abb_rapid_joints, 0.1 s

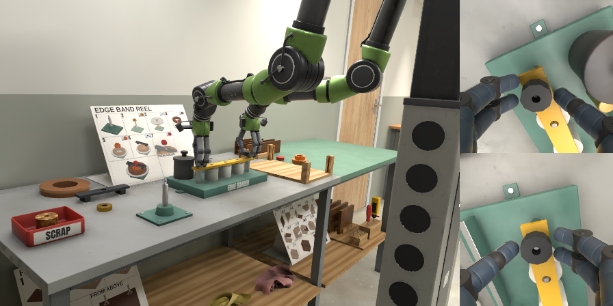R joints -14 7 76 -19 -46 -151, 559 -129 108, 0 0 -100, -99 12 0, 35, tips 0 -27 146, 12 26 146, -12 25 147. L joints -8 7 76 19 -46 150, 558 131 108, 0 0 -100, 88 -48 0, 35, tips 0 27 145, 12 -26 147, -12 -26 146. Torso joints 837. Base. Camera -315 981 380, 64 -74 -19, -75 -66 5
T_ROB_R: MoveAbsJ [-14.0,7.0,76.0,-18.8,-46.3,-150.6], vmax, fine, tool0;
T_ROB_R: g_MoveTo 35.5;
T_ROB_R: Set_thumb [0.0,-27.0,145.5];
T_ROB_R: Set_index [11.5,25.8,146.5];
T_ROB_R: Set_middle [-11.5,25.4,146.6];
T_ROB_L: MoveAbsJ [-7.7,6.8,76.4,18.6,-46.4,150.4], vmax, fine, tool0;
T_ROB_L: g_MoveTo 35.4;
T_ROB_L: Set_thumb [0.0,26.8,145.2];
T_ROB_L: Set_index [11.5,-25.6,146.7];
T_ROB_L: Set_middle [-11.5,-25.8,146.4];
Set_torso [836.7];
Set_base [0.0,0.0,0.0];

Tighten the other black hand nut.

T_ROB_R: MoveAbsJ [-13.8,7.2,75.7,-18.5,-46.2,-150.3], vmax, fine, tool0;
T_ROB_R: g_MoveTo 25.8;
T_ROB_R: Set_thumb [0.0,-24.0,144.5];
T_ROB_R: Set_index [11.5,23.8,145.5];
T_ROB_R: Set_middle [-11.5,22.4,145.6];
T_ROB_L: MoveAbsJ [-7.6,6.9,76.1,19.1,-46.5,149.6], vmax, fine, tool0;
T_ROB_L: g_MoveTo 23.7;
T_ROB_L: Set_thumb [0.0,21.8,145.2];
T_ROB_L: Set_index [11.5,-21.6,146.7];
T_ROB_L: Set_middle [-11.5,-21.8,146.3];
Set_base [0.0,-0.2,0.0];
